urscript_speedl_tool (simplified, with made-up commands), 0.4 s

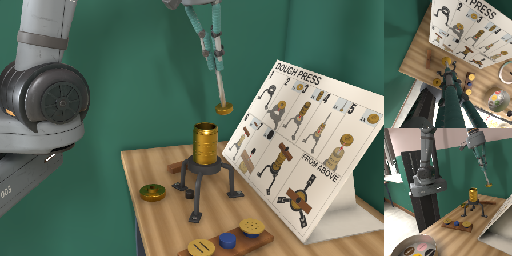R 55 147 814, 20 96 18, 98 -20 -6, 7. Base. Camera 438, 0 34 94, 100 -1 0

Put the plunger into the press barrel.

speedl(in_tool([-0.142, -0.037, -0.061, 0.47, -0.35, -0.48]), a=5)
rq_move(255)
set_base([0.000, 0.000, 0.000])
